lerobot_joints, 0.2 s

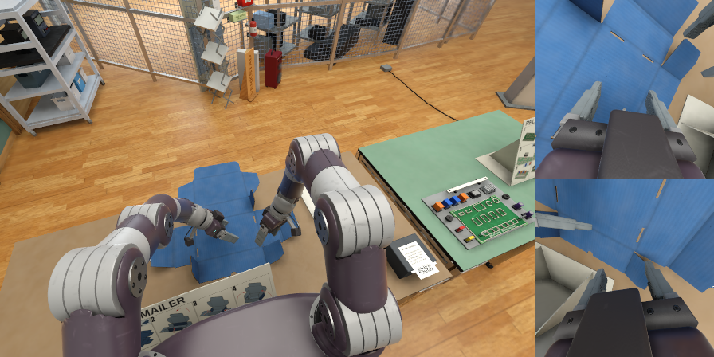R joints 5 39 50 76 44 31 -74, 406 -136 93, -10 37 -92, 46 -81 -37, 69. L joints -11 55 57 36 54 42 -104, 485 -12 57, -3 -54 -84, -94 -27 21, 81. Torso joints 933. Base. Camera 17 -23 905, 61 -18 -77, -29 -96 0
{"right_j1.pos": 4.5, "right_j2.pos": 38.5, "right_j3.pos": 49.7, "right_j4.pos": 75.8, "right_j5.pos": 43.8, "right_j6.pos": 31.4, "right_j7.pos": -73.8, "right_grip.pos": 74, "left_j1.pos": -10.7, "left_j2.pos": 54.9, "left_j3.pos": 57.1, "left_j4.pos": 35.7, "left_j5.pos": 53.7, "left_j6.pos": 41.5, "left_j7.pos": -104.4, "left_grip.pos": 86, "t1.pos": 933.5, "forward.pos": 0.0, "left.pos": 0.0, "turn_left.pos": 0.0}

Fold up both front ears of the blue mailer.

{"right_j1.pos": 6.7, "right_j2.pos": 40.5, "right_j3.pos": 46.6, "right_j4.pos": 79.4, "right_j5.pos": 41.0, "right_j6.pos": 30.9, "right_j7.pos": -57.8, "right_grip.pos": 71, "left_j1.pos": -12.5, "left_j2.pos": 63.8, "left_j3.pos": 54.3, "left_j4.pos": 26.3, "left_j5.pos": 55.6, "left_j6.pos": 44.1, "left_j7.pos": -117.3, "left_grip.pos": 93, "t1.pos": 933.4, "forward.pos": 0.1, "left.pos": 0.0, "turn_left.pos": 0.0}
